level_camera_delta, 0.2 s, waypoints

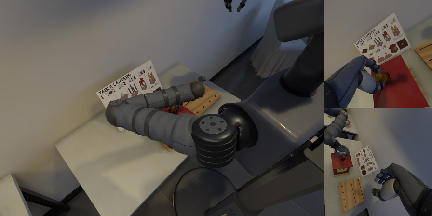R 313 337 800, 0 100 0, -100 0 5, 20, tips 15 30 124, 21 64 126, 4 65 125, -12 65 121, -27 67 109. L 57 706 553, 0 100 0, 82 0 -58, 26, tips 15 -25 125, 24 -66 126, 7 -67 126, -10 -41 66, -21 -39 59. Base. Camera 1795, 0 79 61, 100 0 0

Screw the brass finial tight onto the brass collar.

R499500499500500500499t500500500r500500500 L500501499499499501484t500498499i500505500m500505500r500500500l500500500 B500500500
